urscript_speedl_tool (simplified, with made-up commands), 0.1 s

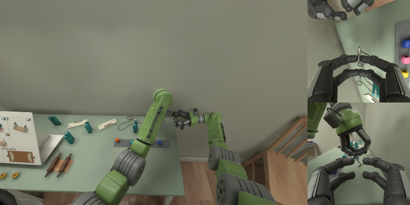R 128 565 489, -100 4 2, 2 0 100, 16, tips 18 -16 131, 18 16 131, -18 16 131, -18 -16 130. L 32 570 496, -4 94 33, -28 30 -91, 1, tips 18 8 130, 18 -9 130, -18 -6 131, -18 6 131. Base. Camera 665, 0 66 76, 100 0 0

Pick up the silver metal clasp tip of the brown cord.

right: speedl(in_tool([0.002, 0.006, 0.064, 0.00, 0.00, 0.00]), a=5)
right: rq_move(228)
right: set_thumb([0.000, -0.010, 0.010])
right: set_index([0.000, 0.030, 0.010])
right: set_middle([0.000, 0.029, 0.019])
right: set_ring([0.000, -0.020, 0.010])
left: speedl(in_tool([-0.001, -0.014, -0.062, 0.14, -0.10, -0.67]), a=5)
left: rq_move(255)
left: set_thumb([0.000, 0.000, 0.000])
left: set_index([0.000, 0.000, 0.000])
left: set_middle([0.000, 0.000, 0.000])
left: set_ring([0.000, 0.000, 0.000])
set_base([0.000, 0.000, 0.00])
